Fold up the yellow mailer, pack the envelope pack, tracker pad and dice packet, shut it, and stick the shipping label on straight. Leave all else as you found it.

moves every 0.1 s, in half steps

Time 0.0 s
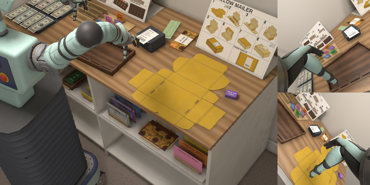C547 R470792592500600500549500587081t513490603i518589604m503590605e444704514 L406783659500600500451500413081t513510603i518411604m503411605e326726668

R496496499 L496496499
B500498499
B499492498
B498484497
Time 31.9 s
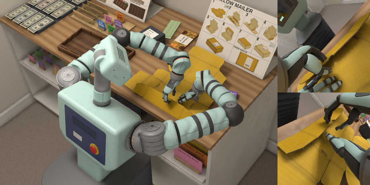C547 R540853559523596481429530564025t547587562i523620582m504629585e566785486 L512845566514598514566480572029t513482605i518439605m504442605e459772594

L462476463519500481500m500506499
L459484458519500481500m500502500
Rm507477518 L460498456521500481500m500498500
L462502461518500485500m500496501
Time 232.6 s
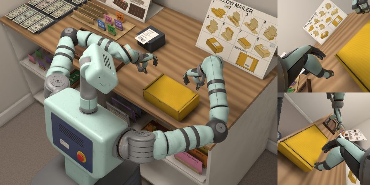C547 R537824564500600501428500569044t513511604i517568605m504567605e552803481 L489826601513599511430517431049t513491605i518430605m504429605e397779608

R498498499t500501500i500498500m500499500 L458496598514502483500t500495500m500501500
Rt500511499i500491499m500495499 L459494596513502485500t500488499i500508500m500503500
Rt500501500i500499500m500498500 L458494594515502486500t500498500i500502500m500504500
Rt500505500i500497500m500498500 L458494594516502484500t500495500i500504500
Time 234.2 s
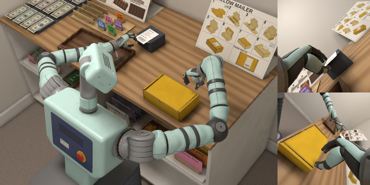C547 R537824564500600500428500569041t513513604i518566605m504566605e552802481 L468836661553570548448572454021t513477604i518443605m504443605e366808600

Li500499500
hold
R501498496 L503496497
R502496494
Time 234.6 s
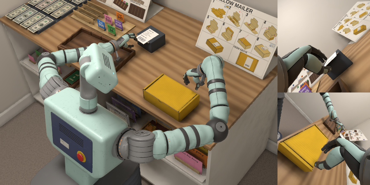C547 R537824564500600500428500569041t513513604i518566605m504566605e552802481 L468836661553570548448572454023t513479605i518443605m504443605e366809600

hold
hold
R501498498
hold
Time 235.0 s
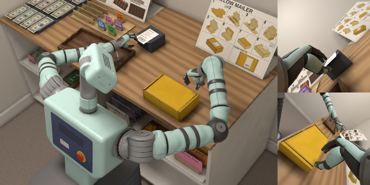C547 R538824564500600500428500569041t513513604i518566605m504566605e552802481 L469836661553570548448572454023t513479605i518442605m504443605e366809600

L510504507
L524512518
L527508519
L524500518
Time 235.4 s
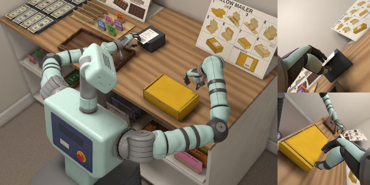C547 R538824564500600500428500569041t513513604i518566605m504566605e552802481 L473838665553570548448572454023t513479605i518442605m504443605e371811601

L522494517
L520494515
L514494509
hold
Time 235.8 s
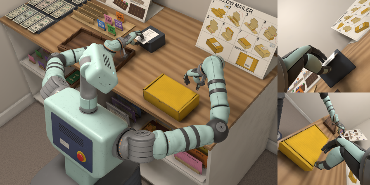C547 R538824564500600500428500569041t513513604i518566605m504566605e552802481 L477838669553570548448572454023t513479605i518442605m504443605e377812603

hold
Lt500497500i500502500m500501500
Lt500494500i500505500m500504500
Li500505500m500504500
Lt500494500i500505500m500504500
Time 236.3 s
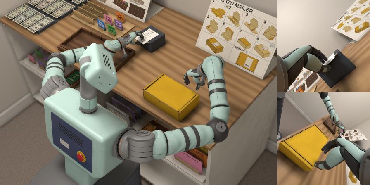C547 R538824564500600500428500569041t513513604i518566605m504566605e552802481 L477838668553570548448572454014t513474605i518447605m504446605e377812603

Lt500495500i500505500m500505500
Lt500495500i500505500
Lt500495500i500506500m500505500
Lt500495500i500506500m500505500
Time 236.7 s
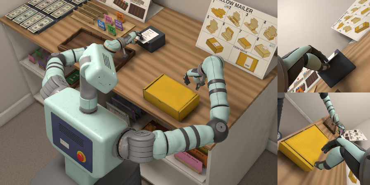C547 R538824564500600500428500569041t513513604i518566605m504566605e552802481 L477838668553570548448572454005t513469605i518452606m504451605e377812603

Lt500494499i500501499m500505500
L500498500t500494498i500504498m500501499
Lt500491496i500506497m500502498
hold
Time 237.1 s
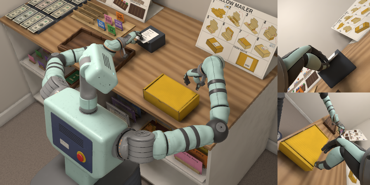C547 R538824564500600500428500569041t513513604i518566605m504566605e552802481 L477838668554570548448572454002t513467604i518453605m504451605e377812603

Li499507498
Lt500493498i499507498m500503499
Lt501492498i499508498m500504499
Lt501491497i499509497
L493486496t501489496m500504498
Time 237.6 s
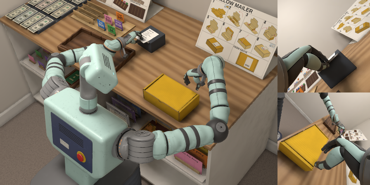C547 R538824564500600500428500569041t513513604i518566605m504566605e552802481 L477838668554569548448572454001t513466604i518453606m504452605e377812603

L486470491500500500500t501489496i499510496
L476452484503500497500i499512495m500504498
L468440475507500492500
L469436467511500487500e461492490
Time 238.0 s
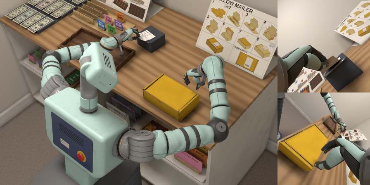C547 R538824564500600500428500569041t513513604i518566605m504566605e552802481 L473829666555567550450575456000t513463603i517456605m504453604e370808602

L473438460511500485500
L494452441511500487500
L517470419507498490500
L532484407506498494500
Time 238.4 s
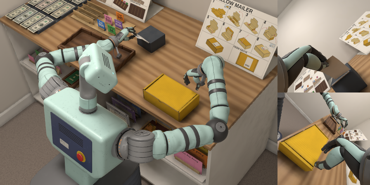C547 R538824564500600500428500569041t513513604i518566605m504566605e552802481 L471819653561557555458582461000t513464603i517456605m504454604e364808599

L542492402e525528502
L544496401503498497500e537536501
L544498401503498497500e547546498
L544496401503498497500e554550494
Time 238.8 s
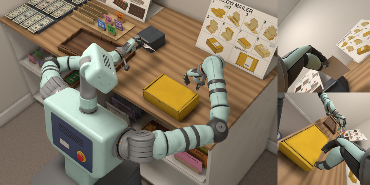C547 R538824564500600500428500569041t513513604i518566605m504566605e552802481 L481818632561554558461584463000t513464603i517456605m504454604e370816599

L544496401e562556490
L544498401503500499500e568558484
L544498401503498497500e574556478
L544496401503498497500e581554471
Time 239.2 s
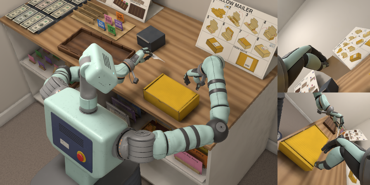C547 R538824564500600500428500569041t513513604i518566605m504566605e552802481 L492818610561552560463585464000t513464603i517456605m504454604e385829596

L542496402501498496500e582552465
L542496402503498497500e583548457
L544496403e583542451
L544498403503500497500e582536446
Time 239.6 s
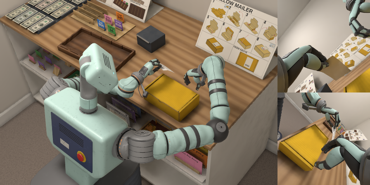C547 R538824564500600500428500569041t513513604i518566605m504566605e552802481 L502818588561550561465587465000t513464603i517456605m504454604e404840586

L542498402503498497500e580530441
L542496402e577522436
L541496406501498496500e571514436
L526496437
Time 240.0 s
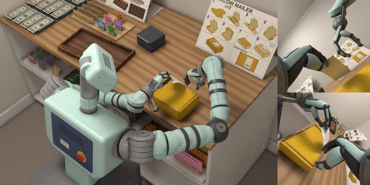C547 R538824564500600500428500569041t513513604i518566605m504566605e552802481 L511817570561548563467588465000t513464603i517456605m504454604e422846572

L507498477
L499498497500502500500
hold
hold
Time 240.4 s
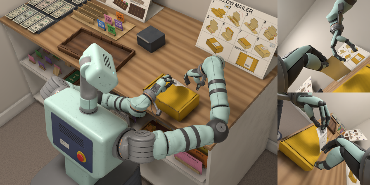C547 R538824564500600500428500569041t513513604i518566605m504566605e552802481 L514818564561547563468588466000t513464603i517456605m504454604e424846570

Lt500492497m500502500
L496496501
L493498502
hold
